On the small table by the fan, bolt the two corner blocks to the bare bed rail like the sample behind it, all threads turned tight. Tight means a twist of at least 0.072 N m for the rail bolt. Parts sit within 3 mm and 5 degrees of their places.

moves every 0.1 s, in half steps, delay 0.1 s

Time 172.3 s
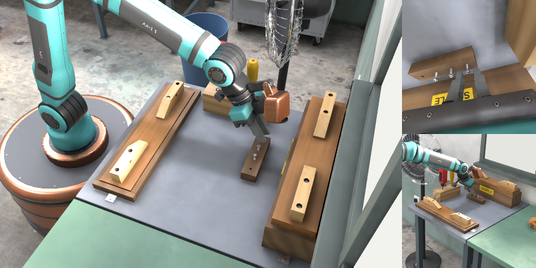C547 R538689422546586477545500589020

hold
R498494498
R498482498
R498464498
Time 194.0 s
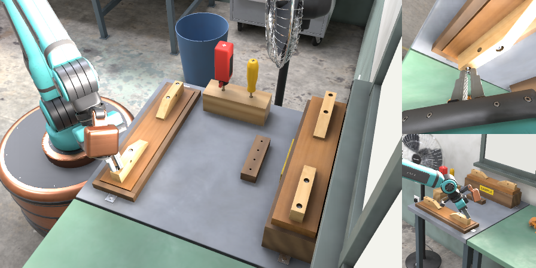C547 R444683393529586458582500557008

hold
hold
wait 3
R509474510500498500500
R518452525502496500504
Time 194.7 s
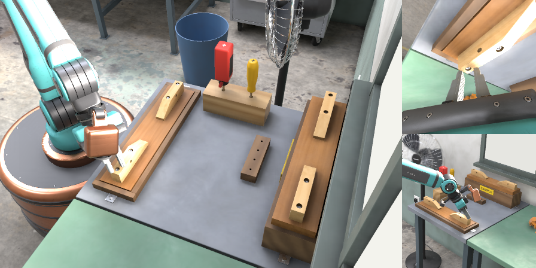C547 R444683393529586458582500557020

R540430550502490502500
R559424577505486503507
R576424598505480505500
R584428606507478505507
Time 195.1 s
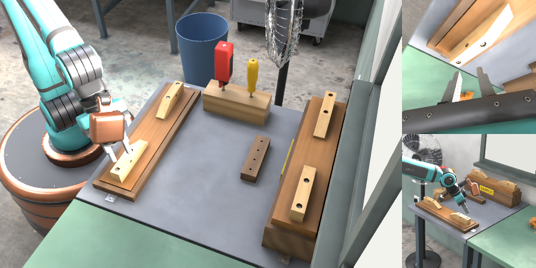C547 R450673401530587460579500561031

R587430609507476505500
R589432611507476505508
R590430613505476505500
R588432613505476505508
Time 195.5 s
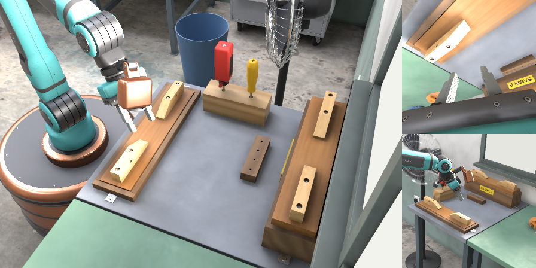C547 R464663417532589467571500570046

R587430611505474505500
R585430612505474505508
R587430611505474505500
R587430611505474503504
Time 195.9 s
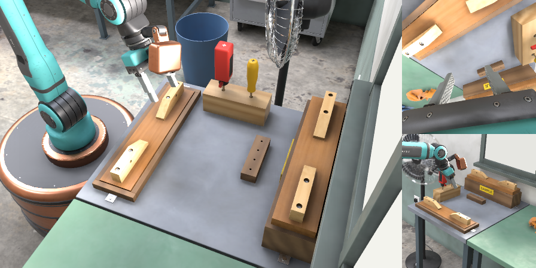C547 R476654432533590472563501578062

R589434611505476503500
R591440612505476505500
R597452611505476505500
R600466606506476507500
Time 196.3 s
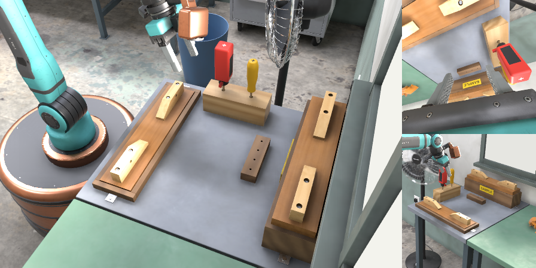C547 R491643451533592479551501586066

R590482588505478505500
R573492567505482503500
R547498543
hold
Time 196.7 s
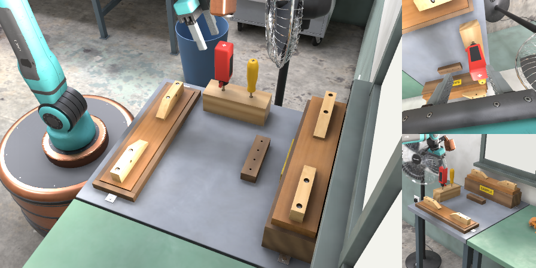C547 R505640465533593485541501591066

hold
hold
R498498500500500500500
hold
R500500500
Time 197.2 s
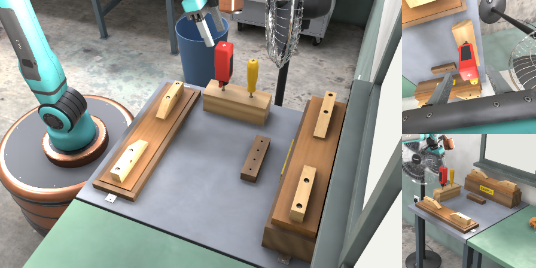C547 R507640467533593486539500592066

R505516497
R513536493
R522562489
R529580485500498500500
R530584487
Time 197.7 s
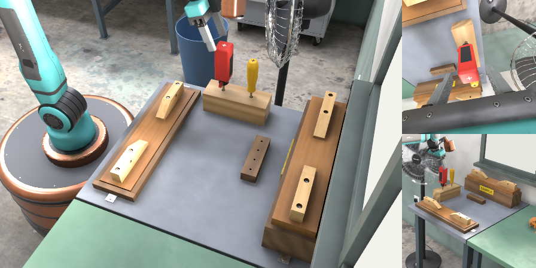C547 R509646465533593486539500592066

R528578487
R521562491
R515546493
R509528496
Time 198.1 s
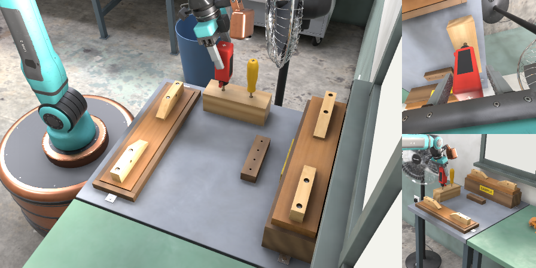C547 R514658464533593486539500592066

hold
hold
hold
hold
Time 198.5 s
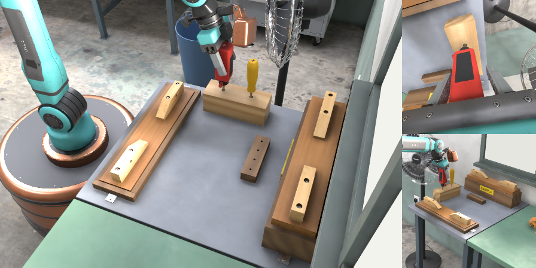C547 R515661463533593486539500592066

hold
hold
R498498498
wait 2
R498498498500500500460
R498496500500500500460
R498496500500500500460
R498496500500500500490
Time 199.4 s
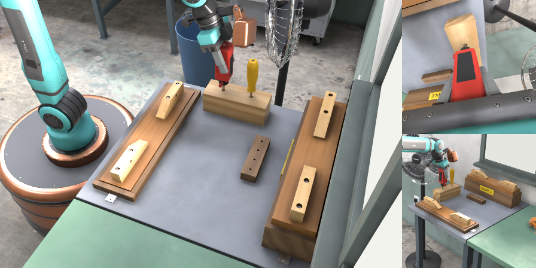C547 R515661463533593486539500592042

R498488500500500500490
R498474500500500500490
R498450500
R498426500
R498404500
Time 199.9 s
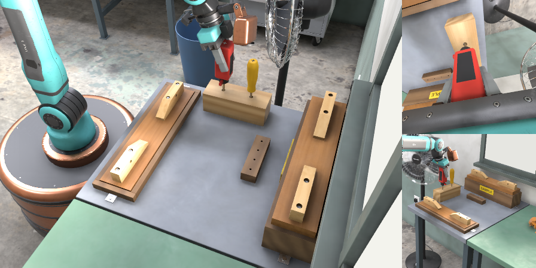C547 R515658463533594486539500592042

R498390500
R483392506
R454408515500498498500
R418442527500494498500
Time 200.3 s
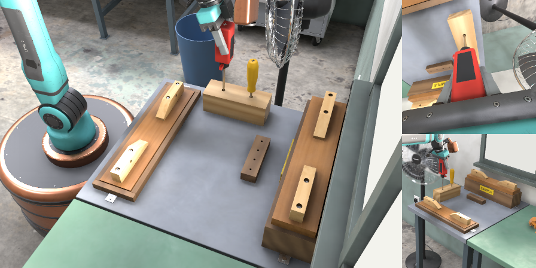C547 R515643463533594486539500592042

R386480539500492498500
R367512545500490500500
R359530549500488500500
R371534544500488500500
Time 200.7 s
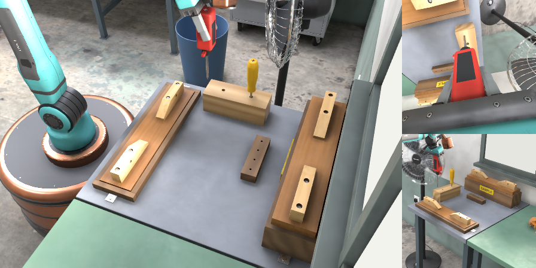C547 R500638468534593487535500593042

R392528537500490500500
R424518526
R457508516
R479502507
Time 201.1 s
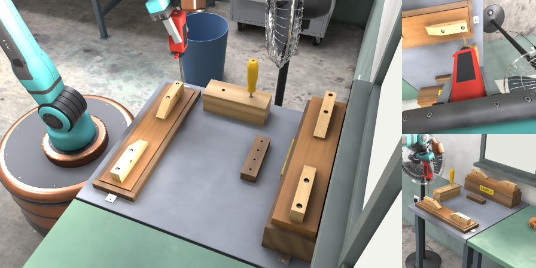C547 R483643474535593489530500595042

hold
hold
hold
R498508502
R498518502
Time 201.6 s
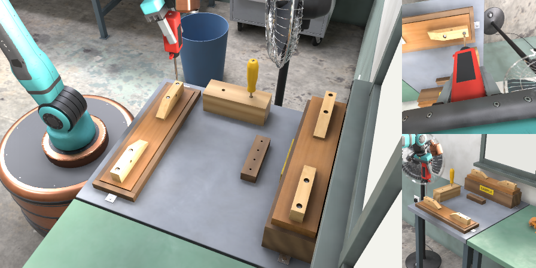C547 R480644475535593489530500595042

R497526503
R497524503
R496520501
R498516500
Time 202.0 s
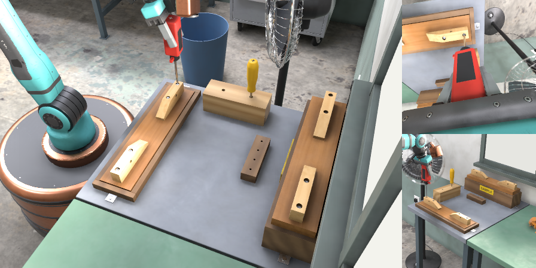C547 R480648475535593489530500595042

R498512500
hold
hold
hold
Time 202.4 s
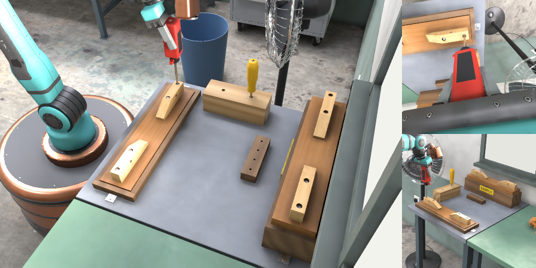C547 R480649475535593489530500595042

hold
hold
hold
hold
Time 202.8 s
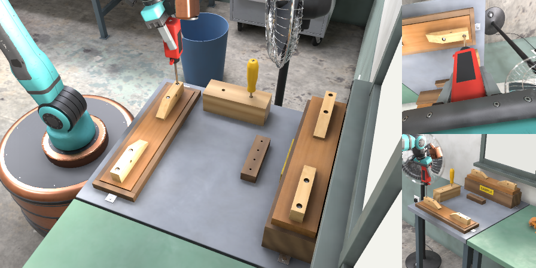C547 R480649475535593489530500595042

R500510500
hold
hold
hold
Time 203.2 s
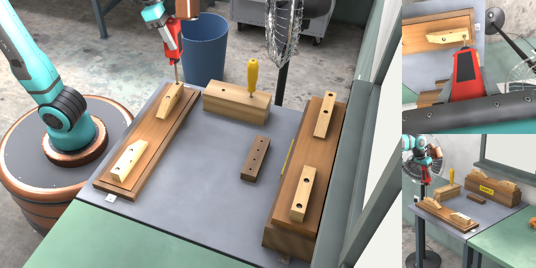C547 R480649475535593489530500595042

R498510502
hold
hold
R500510500
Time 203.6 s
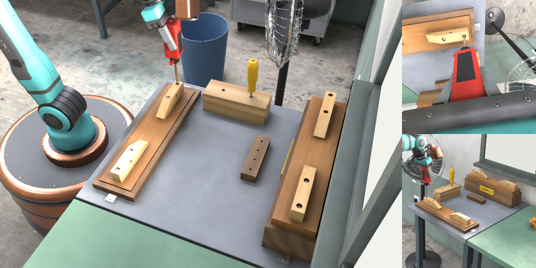C547 R480649475535593489530500595042

R500510500
hold
hold
hold
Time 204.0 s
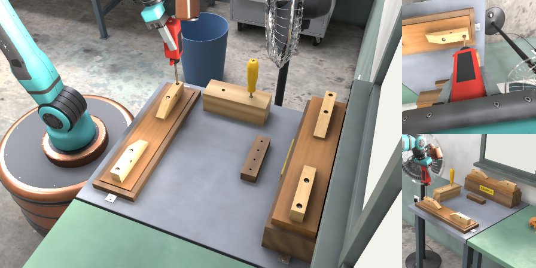C547 R480649475535593489530500595042

hold
hold
R498510500
hold
